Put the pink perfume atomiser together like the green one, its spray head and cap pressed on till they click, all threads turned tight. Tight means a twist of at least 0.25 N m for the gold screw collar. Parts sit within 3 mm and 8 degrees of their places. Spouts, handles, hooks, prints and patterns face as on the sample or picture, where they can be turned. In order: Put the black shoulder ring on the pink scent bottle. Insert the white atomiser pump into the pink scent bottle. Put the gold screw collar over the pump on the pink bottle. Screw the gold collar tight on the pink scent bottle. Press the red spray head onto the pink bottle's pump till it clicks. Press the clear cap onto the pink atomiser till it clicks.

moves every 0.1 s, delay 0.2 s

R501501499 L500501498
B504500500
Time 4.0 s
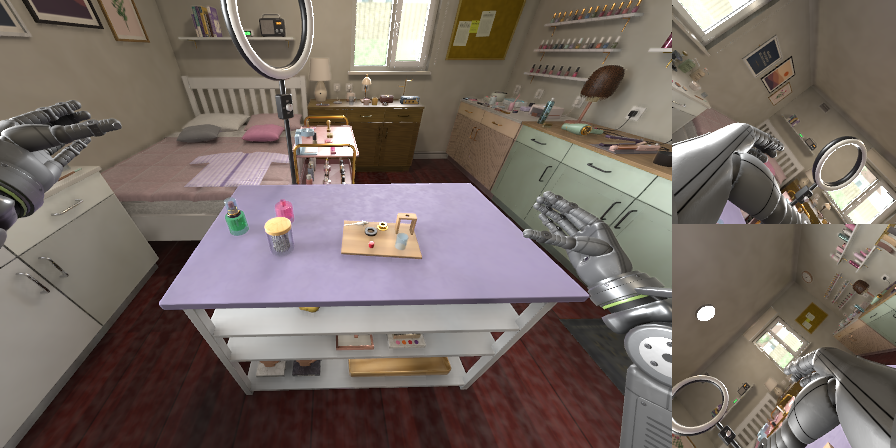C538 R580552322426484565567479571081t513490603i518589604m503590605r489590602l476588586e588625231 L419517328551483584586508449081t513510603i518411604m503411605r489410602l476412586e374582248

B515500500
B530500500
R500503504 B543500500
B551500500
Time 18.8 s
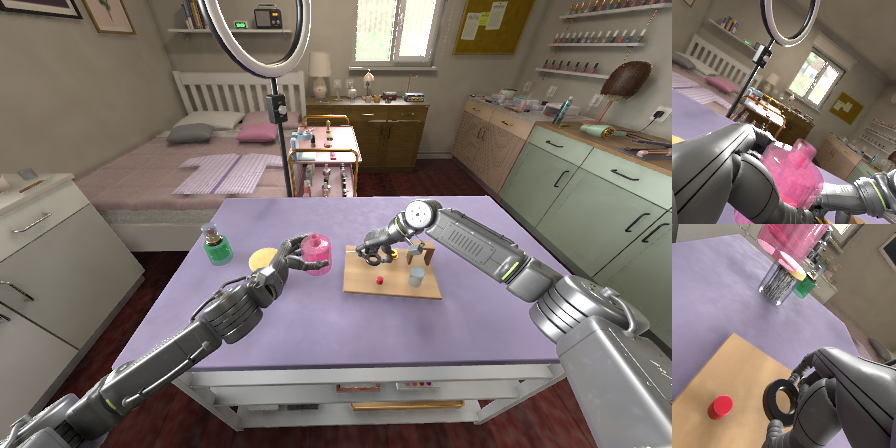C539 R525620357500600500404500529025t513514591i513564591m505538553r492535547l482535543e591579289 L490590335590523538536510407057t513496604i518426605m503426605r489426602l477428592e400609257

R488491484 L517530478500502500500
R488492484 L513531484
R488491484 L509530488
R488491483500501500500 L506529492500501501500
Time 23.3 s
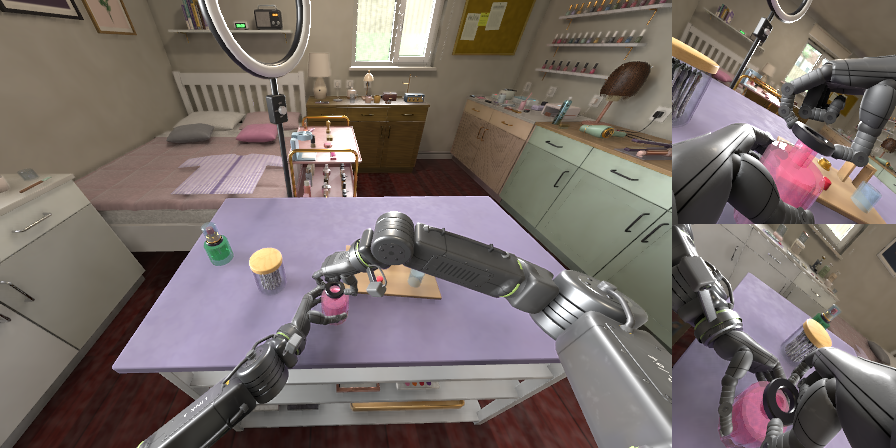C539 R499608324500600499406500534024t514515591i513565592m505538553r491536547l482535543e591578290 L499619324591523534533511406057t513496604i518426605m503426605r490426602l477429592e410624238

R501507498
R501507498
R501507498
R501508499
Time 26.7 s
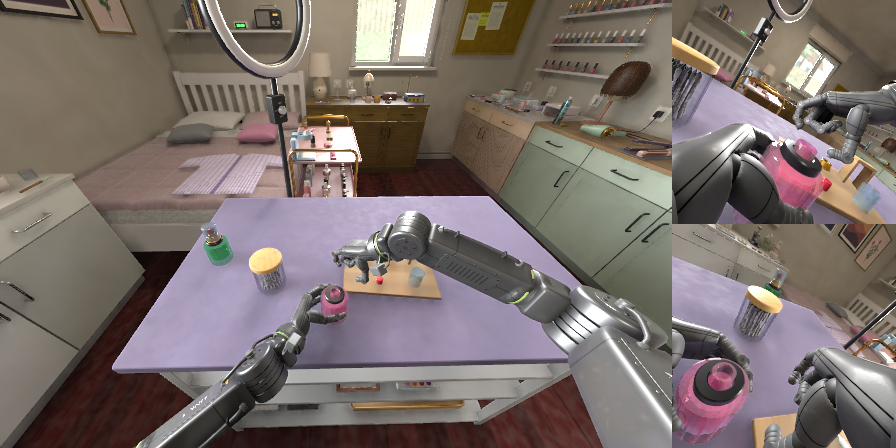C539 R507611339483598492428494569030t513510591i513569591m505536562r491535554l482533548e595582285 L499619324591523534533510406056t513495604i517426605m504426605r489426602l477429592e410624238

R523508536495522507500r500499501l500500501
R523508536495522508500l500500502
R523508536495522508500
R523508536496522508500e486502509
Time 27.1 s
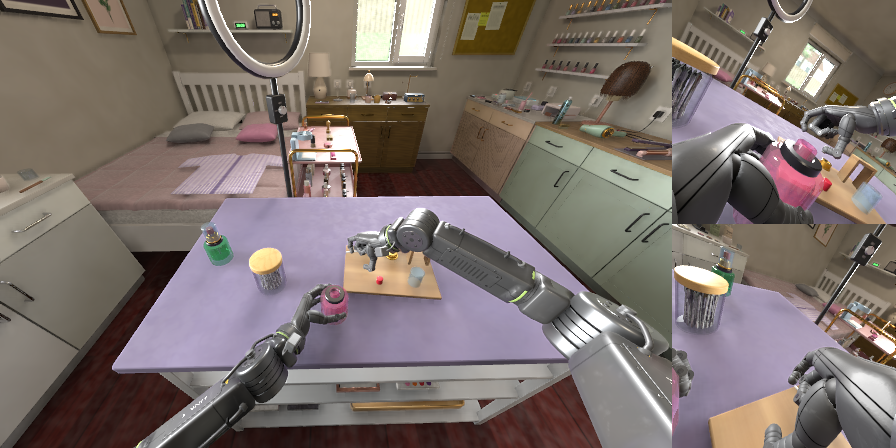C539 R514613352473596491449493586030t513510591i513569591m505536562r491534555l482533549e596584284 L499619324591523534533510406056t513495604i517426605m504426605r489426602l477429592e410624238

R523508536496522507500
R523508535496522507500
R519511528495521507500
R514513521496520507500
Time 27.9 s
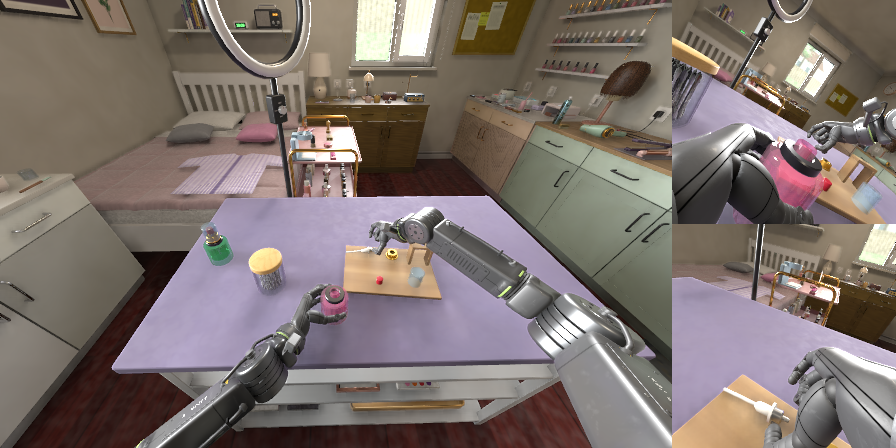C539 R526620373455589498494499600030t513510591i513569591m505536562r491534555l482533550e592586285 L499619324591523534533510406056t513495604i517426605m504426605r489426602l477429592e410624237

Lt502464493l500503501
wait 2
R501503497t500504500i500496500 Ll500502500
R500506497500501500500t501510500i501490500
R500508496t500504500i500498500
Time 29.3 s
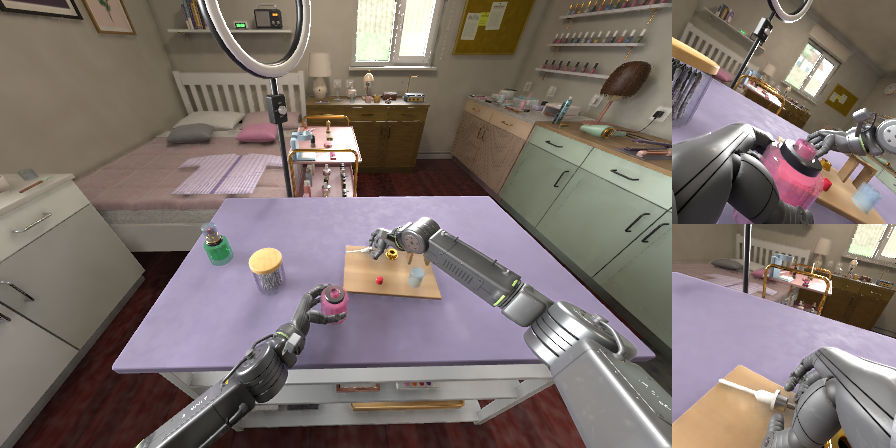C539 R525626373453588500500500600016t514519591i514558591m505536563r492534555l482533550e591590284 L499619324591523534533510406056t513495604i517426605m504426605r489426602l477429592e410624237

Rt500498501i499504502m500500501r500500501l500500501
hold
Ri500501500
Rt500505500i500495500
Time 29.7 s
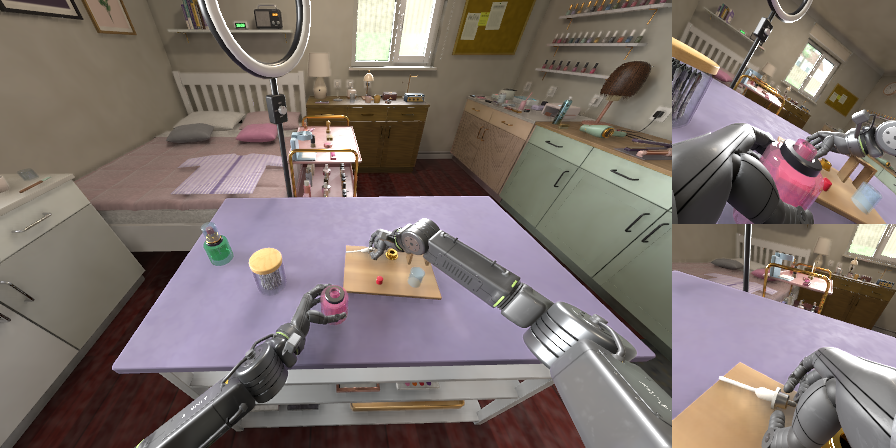C539 R526627373453588500499500600014t514521591i514557592m505537563r491534556l482533550e591590284 L499619324591523534533510406056t513495604i517426605m504426605r489426602l477429592e410624237

R500500498
Ri500495500
Rt500502500i501494500
Rt500502500i501494500
Rt500499500i500497500 Ll501503500
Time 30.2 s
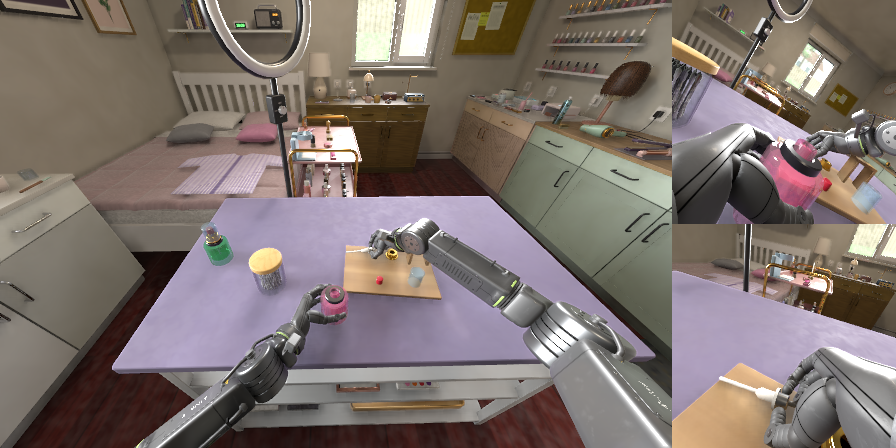C539 R525627373453588500499500600007t514525591i515553592m505536562r491534556l482533550e591590284 L499619324591523534533510406056t513495604i517426605m504426605r489426602l477429592e410624237

Rt501502498i501496497m500500499r500500499l500500499
Rt501507496i501493495m500500497r500500497l501500498
Rt501511494i502490494
Ri502491495m500500497l501500498
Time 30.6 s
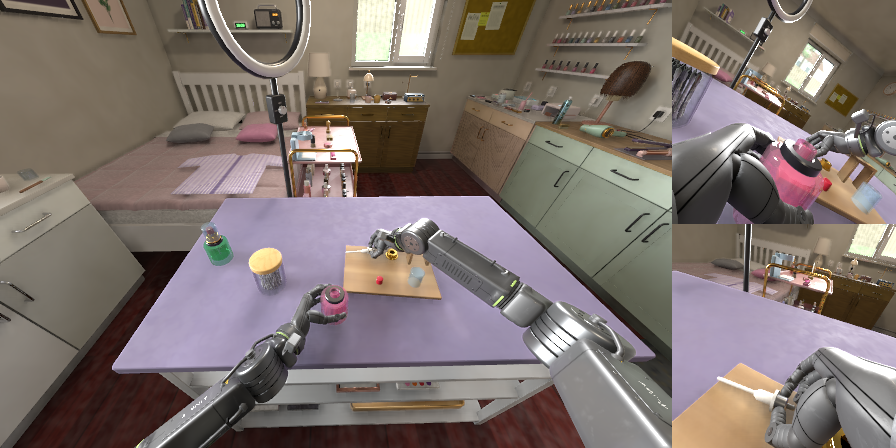C539 R525627373453588500499500600005t514525591i515549592m505536562r491534556l482533550e591590284 L499619324591523534533510406056t513495604i517426605m504426605r489426602l477429592e410624237

Rt501511496i502489495m500500497r500500498l501500498
Rr500500498
Rt501511495i501489494m500500497r500500498l500500498
Rr500500498l500500498
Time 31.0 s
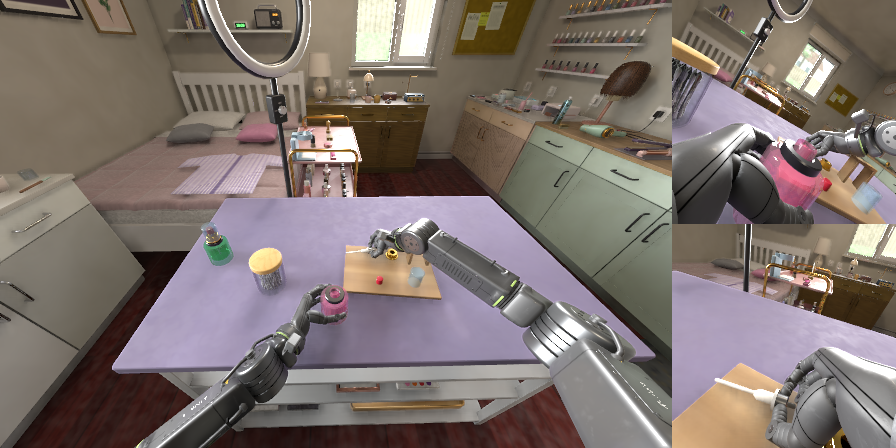C539 R525627373453588500499500600003t515527590i516548591m505537558r491534553l482533548e591590284 L499619324591522534533510406056t513495604i517426605m504426605r489426602l477429591e410624237

R501499498
R501494498t502512494i499489493m500500498r500500498l500501498
R501487497501500500500
R500478495503498497500t502508496i498492495m500501498r500501498l500501498
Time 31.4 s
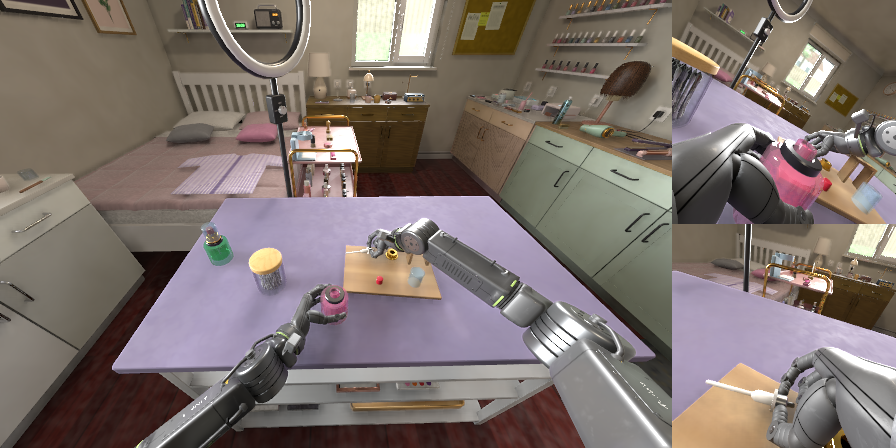C539 R525627373453588500499500600003t514527590i519548592m505537556r492533550l482533545e591590284 L499619324591522534533510406056t513495604i517426605m504426605r489426602l477429591e410624237

R498471493505496494500t503505498i497495497
R496468491507493490500m500501499l500501499e495483512
R495469490510491487500r500501499e495482512
R494473488511489485500t501506497
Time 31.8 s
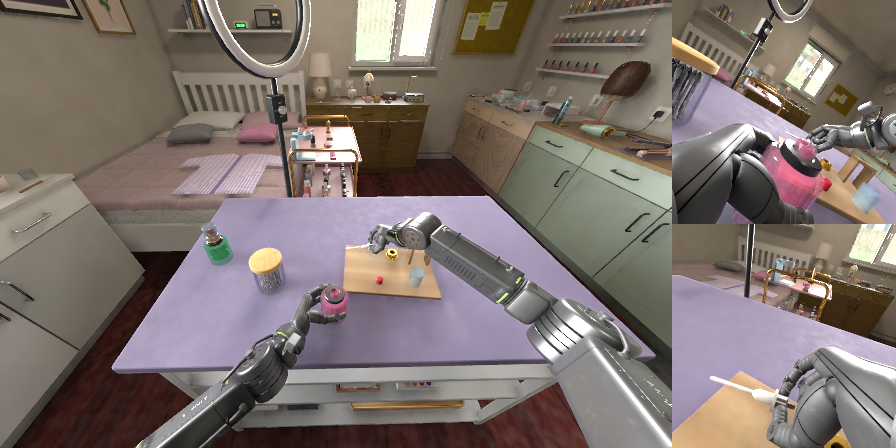C539 R525620372456590501498497600003t514527590i516548592m505537553r492534548l482534543e592588285 L499619324591522534533510406056t513495604i517426605m504426605r489426602l477429591e410624237

R494475488512489484500t500507497i501493497r500501499
R494476487512489484500i501493496r500501499
R494476487512489484500t501509497i502492496
R494476487512489484500
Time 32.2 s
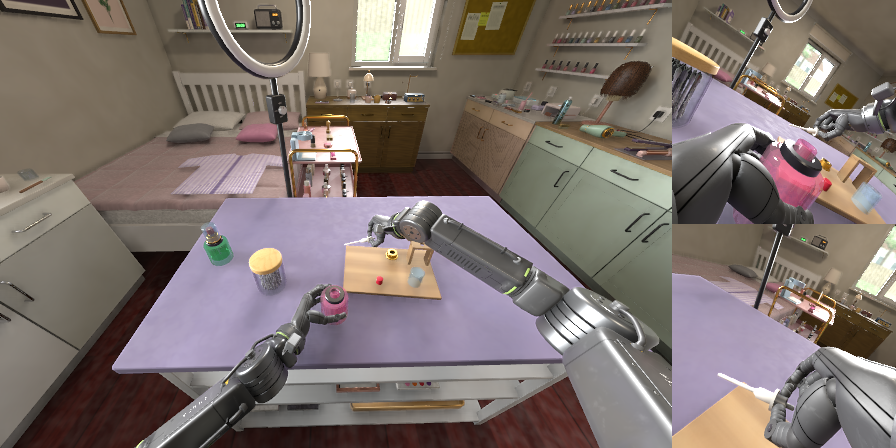C539 R524611370470595508485487598004t516527590i515548592m505538553r492535547l482535543e594582286 L499619324591522534533510406056t513495604i517426605m504426605r489426602l477429591e410624237

R493476487512488484500t501509496
R493477486512488485500i501491495
R493478485512489485500t501509496
R492480484512489485500i500490494
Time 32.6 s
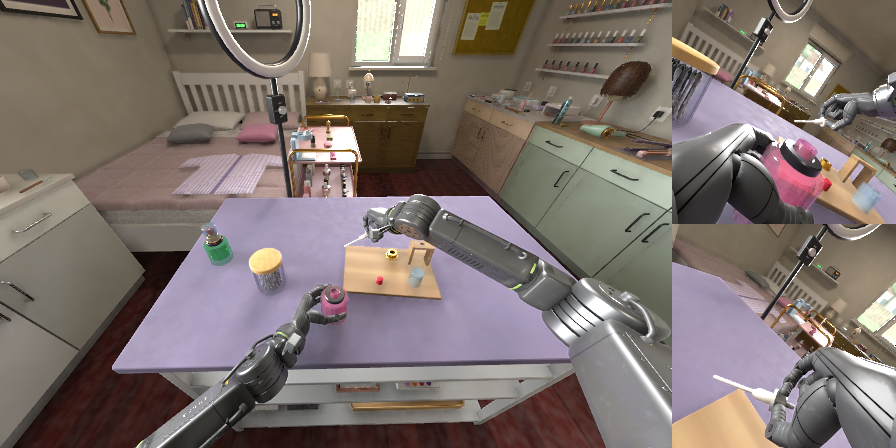C539 R522603366487597519469477592003t515527591i517548592m505538553r492536547l482535543e595578287 L499619324591522534533510406056t513495604i517426605m504426605r489426602l477429591e410624237

R491481483512489484500t501510495
R490483481512489484500
R489484479512489484500
R488487476512489484500e492489508
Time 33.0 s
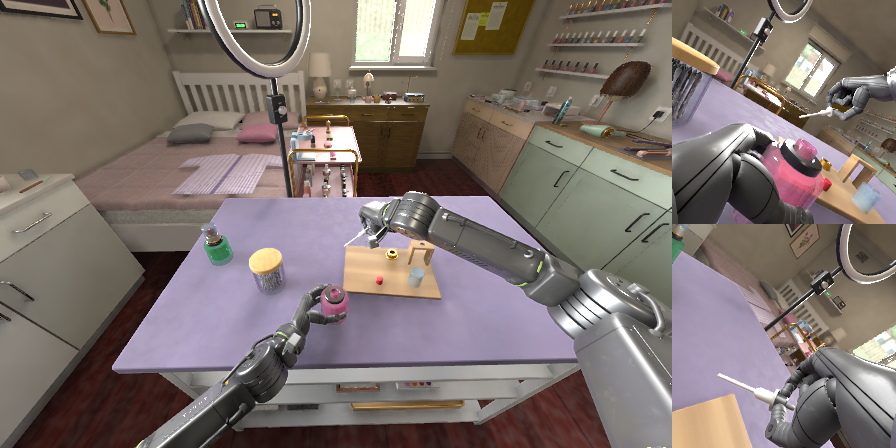C539 R519595362501595532453472584003t515527591i515548592m505538553r492536547l482535543e595574288 L499619324591522534533510406056t513495604i517426605m504426605r489426602l477429591e410624237

R487488474512488484500t501511495i502489494
R486491471512488484500
R484493469512489484500t501512494i502488493
R483496467512489484500i500487492 Li500518498l500504501
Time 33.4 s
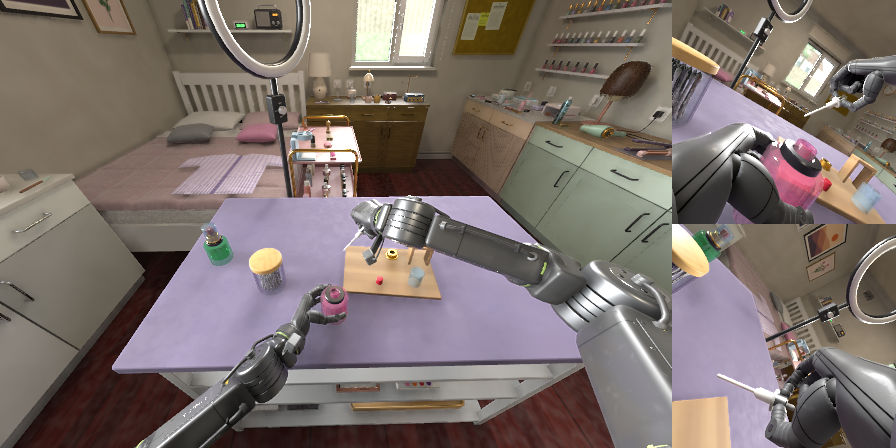C539 R516590356513587547437471572003t515527590i516548592m505538553r492536547l482535543e595571289 L499619324591522534533510406056t513495604i517426605m504426605r489426602l477429591e410624237

R482499465512489484500
R481500464511489485500i502488493
R481500463511489485500e483493511
R481500463512489484500e484485512
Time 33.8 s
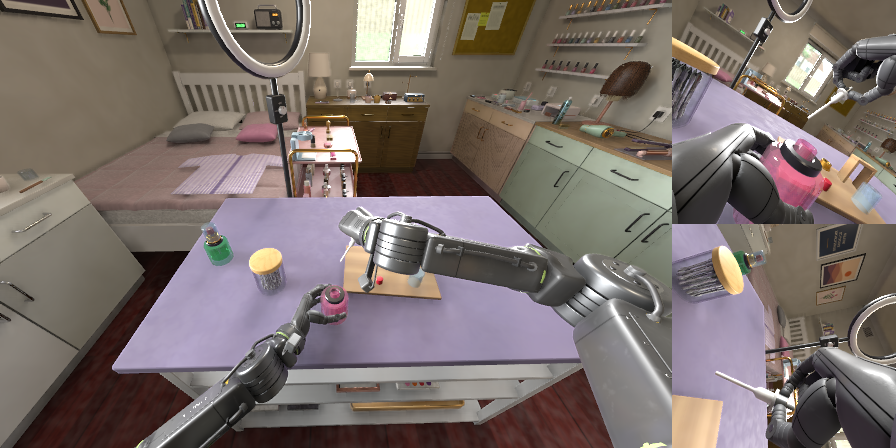C539 R510587346522576561423475559003t515527591i515548592m505538553r492536547l482535543e593569291 L499619324591522534533510406056t513496604i517427605m504427605r489426602l477430592e410624237

R481500463512489484500e481471514
R481500464511489485500t502513494i499487492e477452514
R483501467510491487500e474432513
R489501475507493489500e474433507
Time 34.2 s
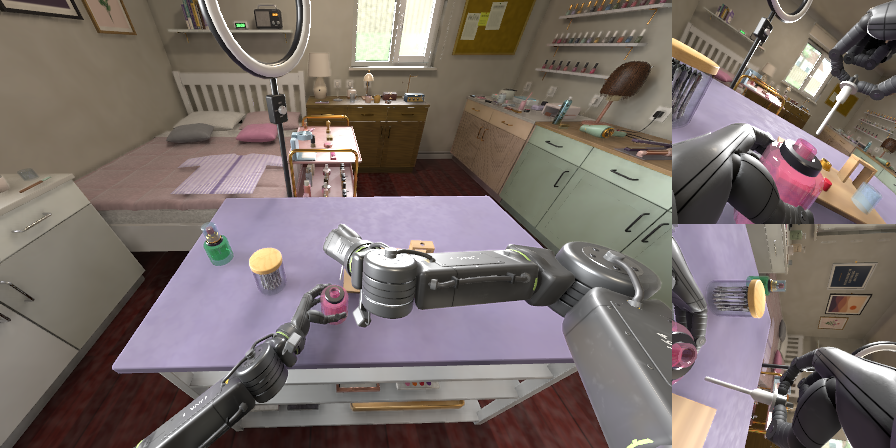C539 R503586335526562574412483545003t514527591i519548593m505538553r492536547l482535543e588565294 L499618324591523534533510406056t513496605i517427605m504427605r489426602l477430592e410624238

R496501484505497492500e478447502 Lm500509499l501503500
R501501492e488470499
R502500496e496488499
hold
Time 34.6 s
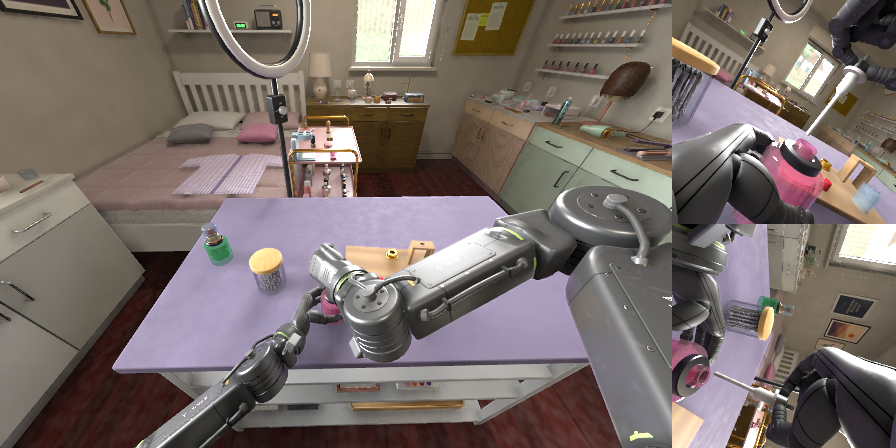C539 R498586326525551582406491534003t515527591i516548593m505538553r492536547l482535543e579544298 L499619324591522534533510406056t513496605i518427605m503427605r489426602l477430592e410624238

hold
hold
hold
hold
R504500499
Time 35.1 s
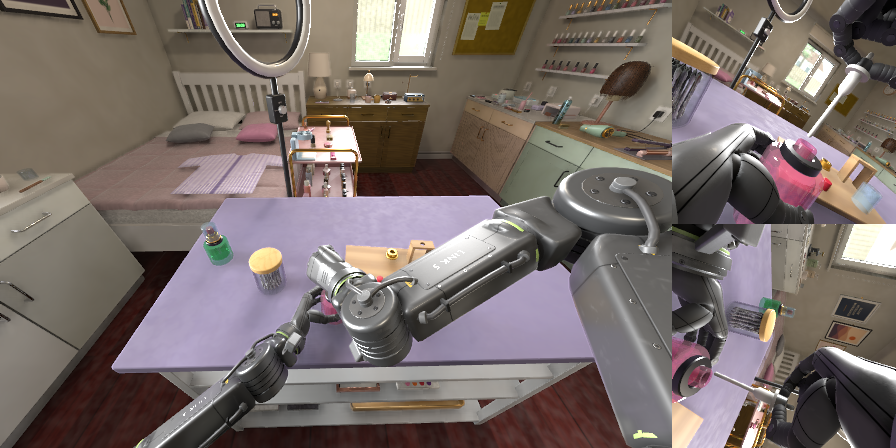C539 R498586325525551583406492534003t515527591i516548593m505538553r492536547l482535543e578540297 L499618324591523534533510406056t513496605i517427605m503427605r489426602l477430592e410624238

hold
R504500499
hold
hold
hold
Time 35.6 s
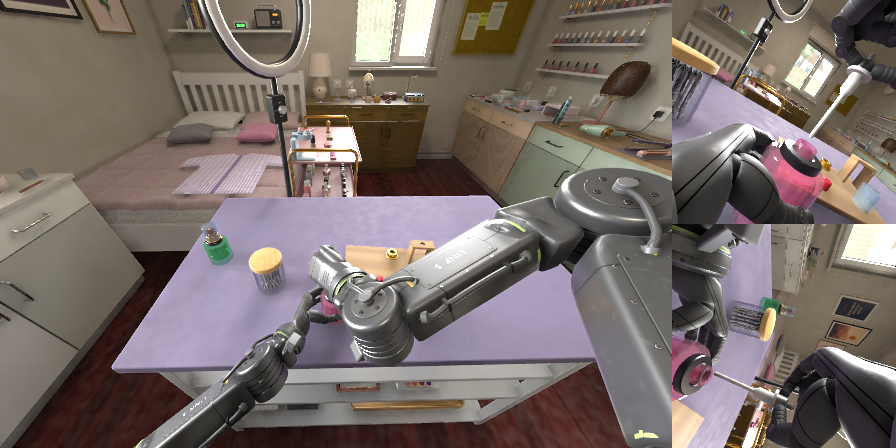C539 R498586325525551582406492534003t515527591i516548593m505538553r492536547l482535543e578540297 L499618324591523534533510406056t513496605i517427605m503427605r489426602l477430592e410624238

R502501499501501498500
R502502499502501497500e496493500
R502504500503501495500e491487500
R502505500503501495500e489485500
R502507500502501495500t503512494i502488492e489487500
R502507500e492492500
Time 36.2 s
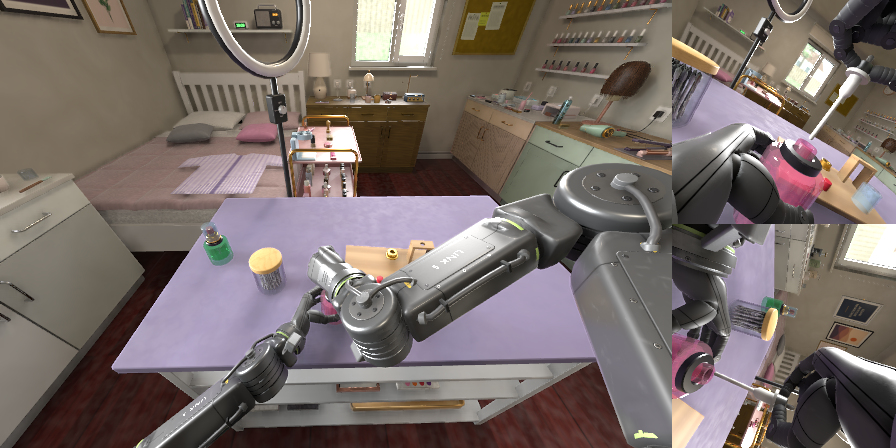C539 R498586325526549583406494533003t515527591i516548593m505538553r492536547l482535543e577538297 L499618324591523534533510406056t513496605i517427605m503427605r489426602l477430592e410624238

R503507499501501498500e495497500
R502507499e497501501
R502507498e498502501
R502507499e498502501
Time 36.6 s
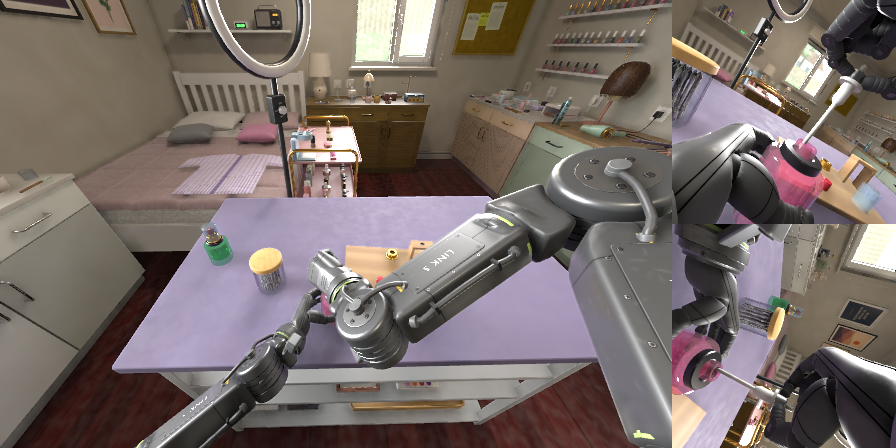C539 R498589326528546584406497533003t516527591i515548592m505538553r492536547l482535543e573534297 L499619324591522534533510406056t513496605i518427605m503427605r489426602l477430592e410624238

R502507499e498502501
R502507499e498502501
R502508499e498502501
R502508498e497502501 Lt500465493r501505500l501504501
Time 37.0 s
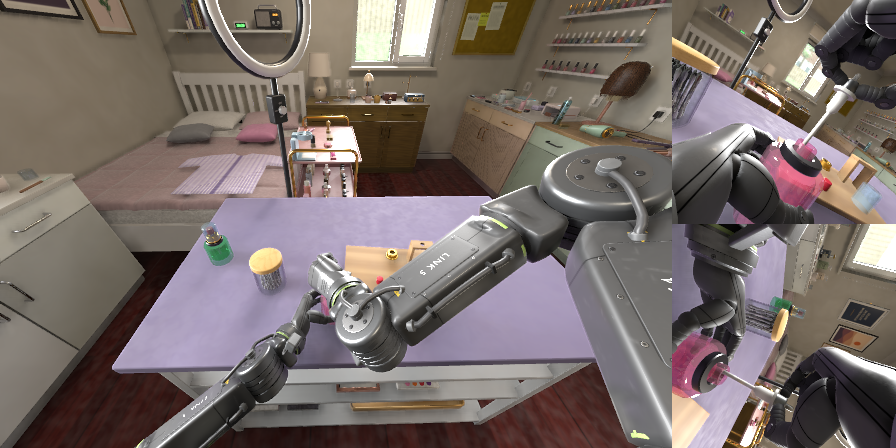C539 R498591326528546584406498533003t516527591i515548592m505538553r492536547l482535543e572534298 L499619324591523534533510406056t513496605i517427605m503427605r489426602l477430592e410624238

R502507499e498501501
R502507499e497501501
R502507499e497501501 Ll500503500
R502507499e498501501
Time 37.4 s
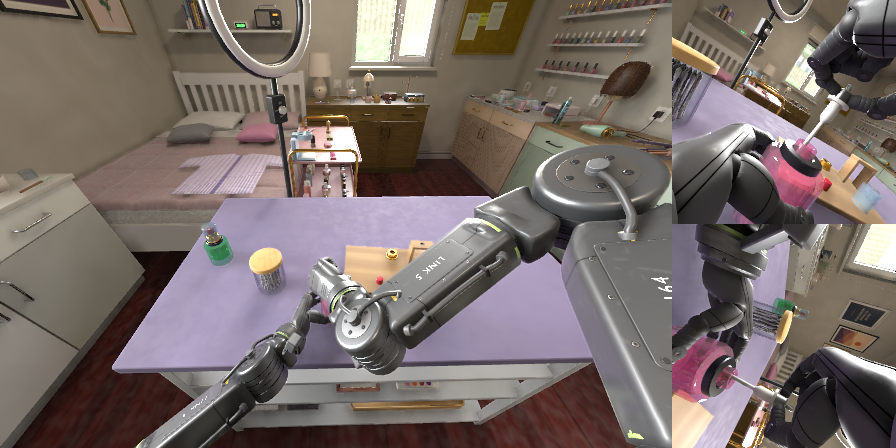C539 R498594326528546584406498533003t516527591i515548592m505538553r492536547l482535543e570534298 L499619324591523534533510406056t513496604i518427605m503427605r490426602l477430592e410624238

R503507499e496501500
R503507499e496500500
R502507499e495500500
R502507499e497500501
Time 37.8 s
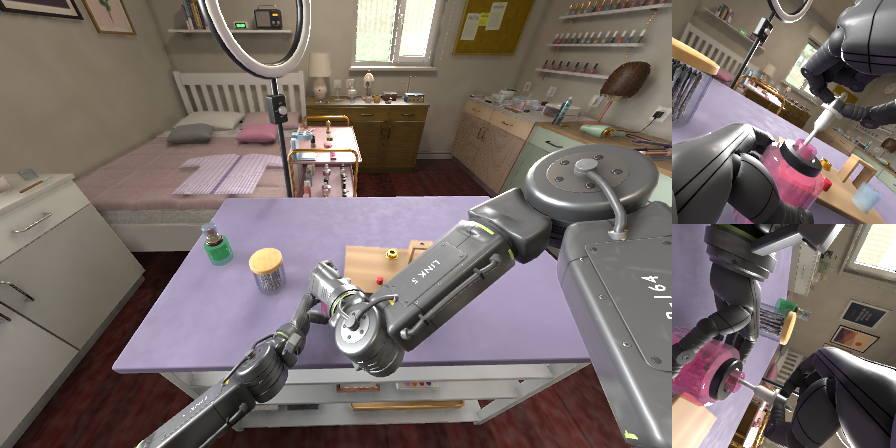C539 R498596326528546584406498533003t516527591i515548592m505538553r492536547l482535543e568534299 L499619324591523534533510406056t513496604i518427605m503427605r490426602l477430592e410624238

R502507498e496501501
R502507498e496500501
R502507499e497500501
R502506499e495499500
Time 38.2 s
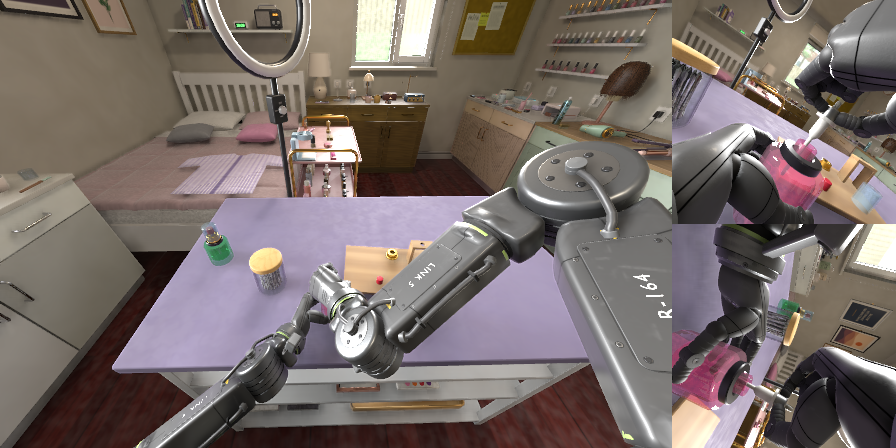C539 R498599326528546584406498533003t516527591i515548592m505538553r492536547l482535543e566534299 L499619324591523534533510406056t513496604i518427605m503427605r490426602l477430592e410624238

R502507499e494499500
R502507499t500512494e494499500
R502507499e495499501
R502506499e496499501
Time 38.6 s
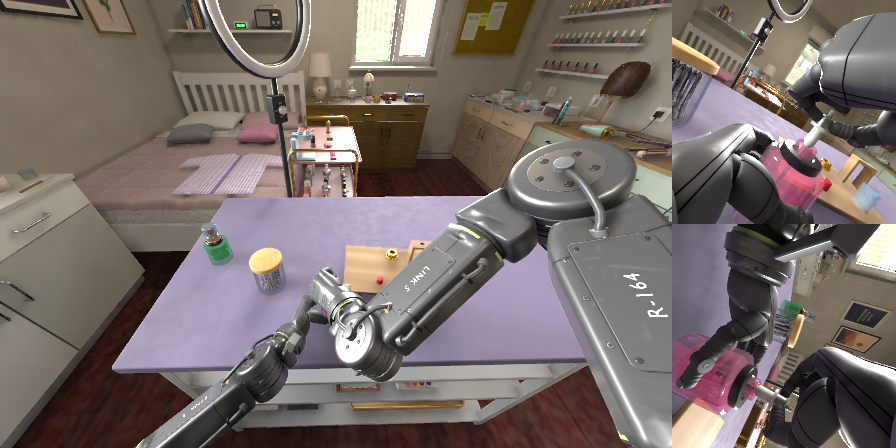C539 R498601326528546584406498533003t516527591i515548592m505538553r492536547l482535543e564533299 L499619324591523534533510406056t513496604i518427605m503427605r490426602l477430592e410624238

R502506499e493499500
R503507500e494499500
R503507500e494498500
R502507499e493498500
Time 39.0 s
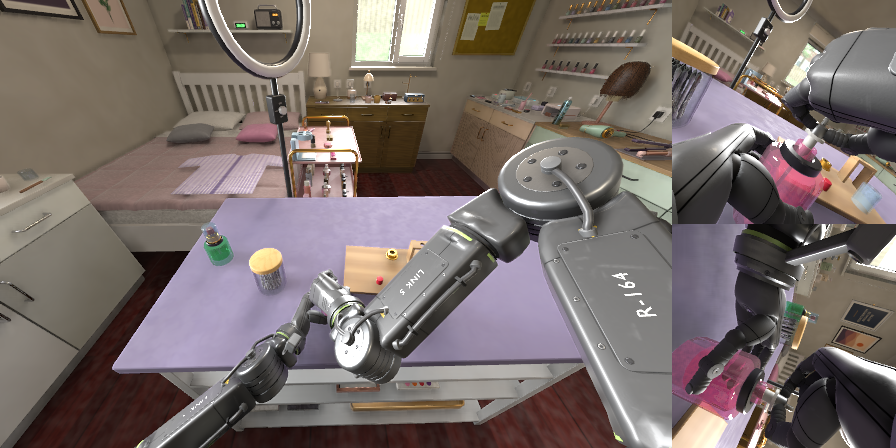C539 R498603326528546584406498533003t516527591i515548592m505538553r492536547l482535543e561533299 L499619324591523534533510406056t513496604i518427605m503427605r490426602l477430592e410624238

R502506499e493498500
R502506499e493498500 Lt501465493r500505500l501504501
R502499499e504501500 L500500499
hold
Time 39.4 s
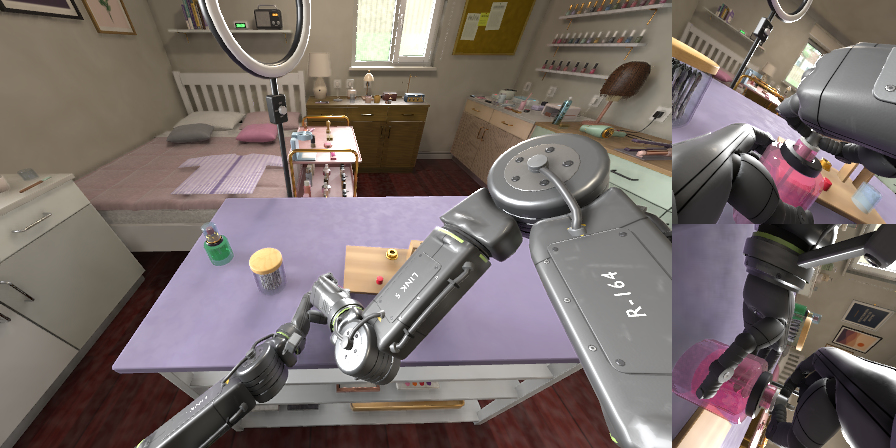C539 R498606326528546584406498533003t514527590i515548592m505538553r492536547l482535543e558532299 L499619324591523534533510406056t513496604i517427605m503427605r490426602l477430592e410624238

hold
hold
hold
R502499499
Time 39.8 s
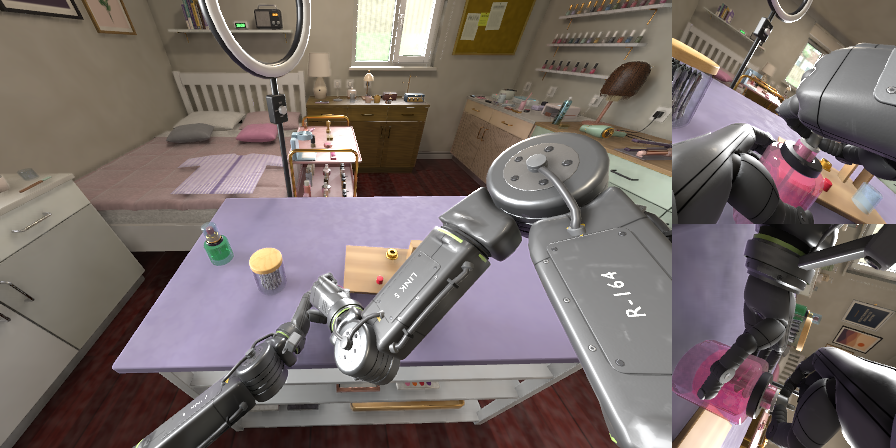C539 R498605326528547584406498533003t515527590i515548592m505538553r492536547l482535543e558532299 L499618324591523534533510406056t513496604i517427605m503427605r490426602l477430592e410624238

R503499500t501506498i501493496 L501500498
Rt499500500i500499500
Rt500499500i500501500
Rt500498500i500502500
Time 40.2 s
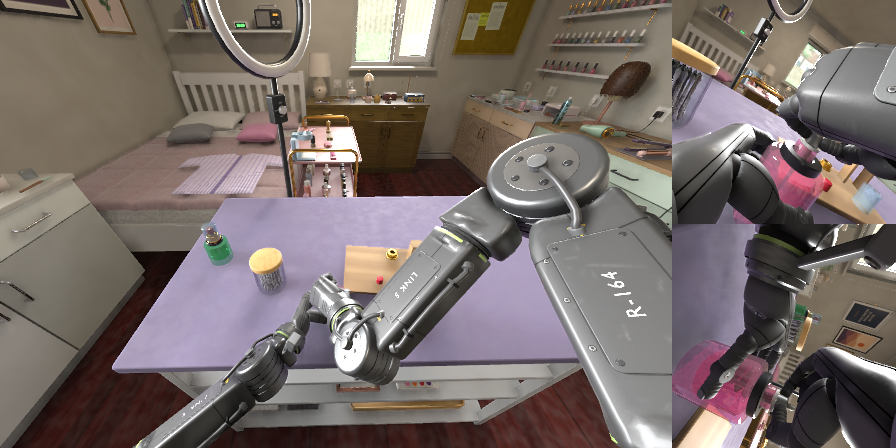C539 R498605326528547584406498533003t515527590i515548592m505538553r492536547l482535543e558532299 L499618324591523534533510406056t513496604i517427605m503427605r489426602l477430592e410624238

Rt500498500i500502500
Rt500497500i500502500
Rt500492500i499510499m500499503r500500502l500499502
Rt499488501i498517498m500500505r500499503l501498503
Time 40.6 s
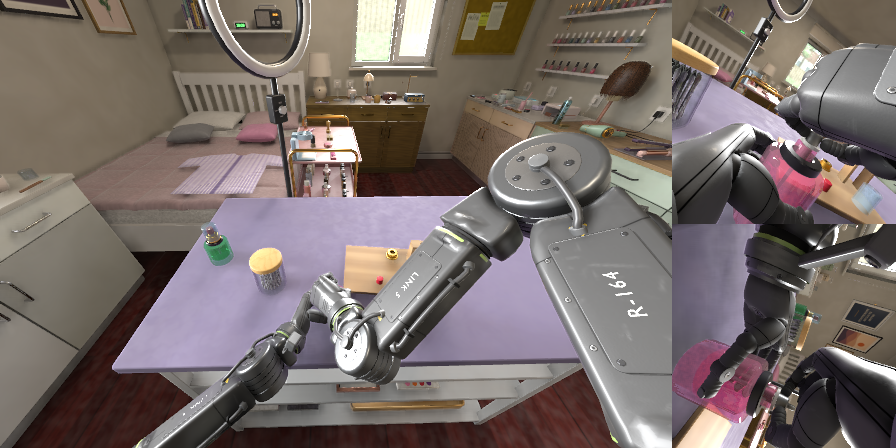C539 R499605326529546584406498533007t514525590i515550592m505538553r492536547l482535543e558532299 L499618324591523534533510406056t513496604i517427605m503427605r489426602l477430592e410624238

Rt498489500i498516498m500500505r500498506l500499503 Ll501503500
Rt499495500i499508500m500500505r500500504
Ri500501500m500499504r500500503l500500501
Ri500499501m500499504r500500502l500500501
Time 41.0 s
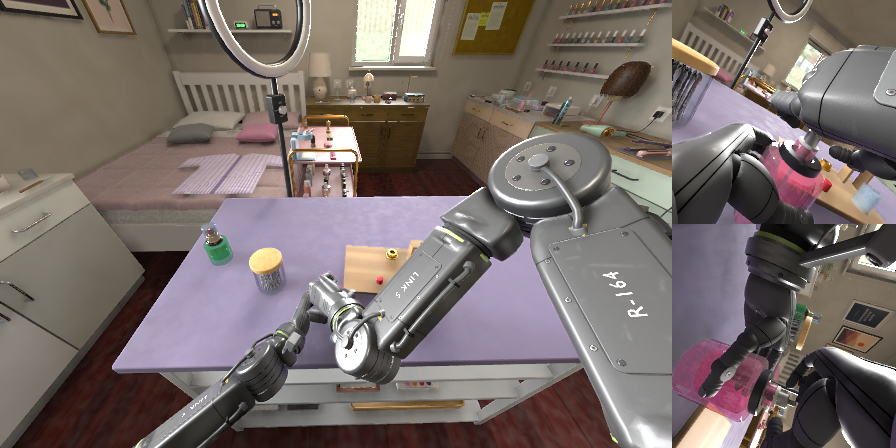C539 R499605326529546584406498533025t514513591i513565591m505537557r492534550l482533546e558532299 L499618324591522534533510406056t513496604i517427605m503427605r489426602l477430592e410624238

Rl500500501
Rr500500502l500500501
Rl500500501
Rr500500502l501499503
R502498499500502501500
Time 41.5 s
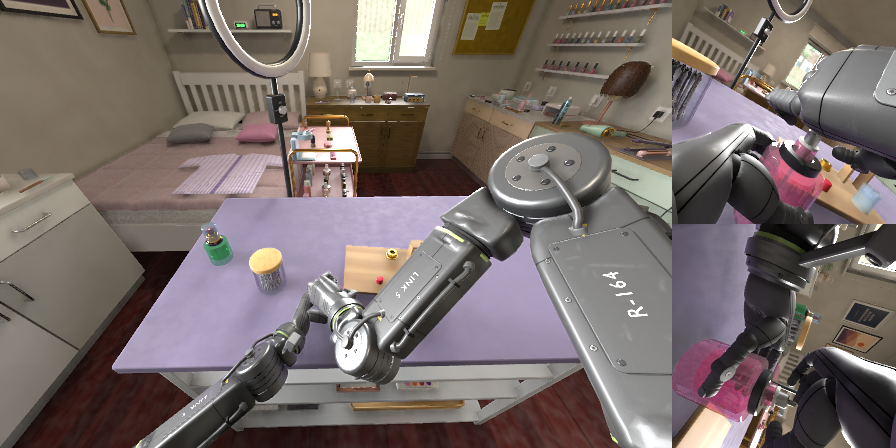C539 R499605326529546584406498533026t513512591i513567592m505536562r492534555l481533548e558532299 L499618324591522534533510406056t513496604i517427605m503427605r489426602l477430592e410624238

R502495499499503502500
R503491501496505504500e515499498
R505487503493507507500
R512490510489509510500e536502495
R520497518486510512500e544506493
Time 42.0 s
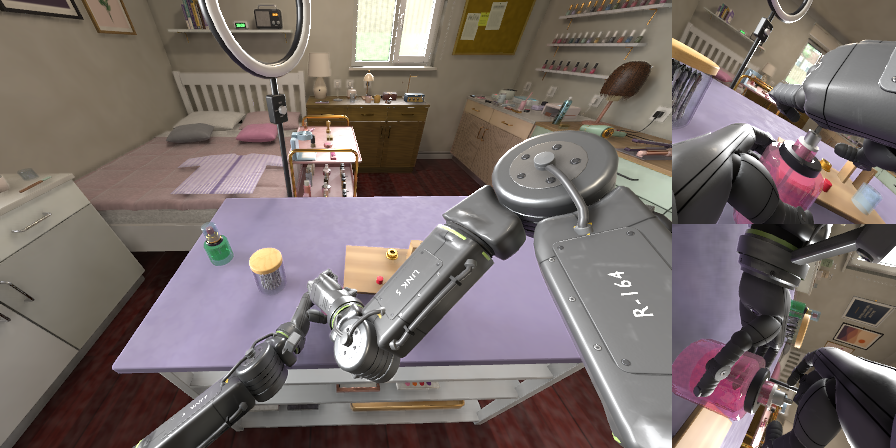C539 R499604326530548582407497536026t513512591i513567592m505536562r492534556l482532550e560531299 L499618324591522534533510406056t513496604i517427605m503427605r489426602l477430592e410624238

R528504527485511513500
R533509532485511513500
R535511533484511513500
R536512534484511513500
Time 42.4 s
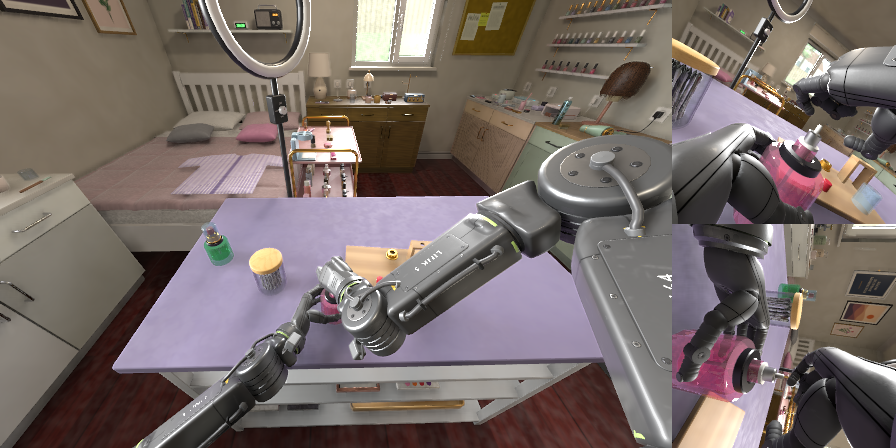C539 R504602332532563571412491547026t513513591i513567592m505536562r492534556l482532550e573532297 L499618324591522534533510406056t513496604i517427605m503427605r489426602l477430592e410624238

R536511534484512514500
R536512534485512514500
R536512534485512514500e520516493
R536512534485512513500e513514496
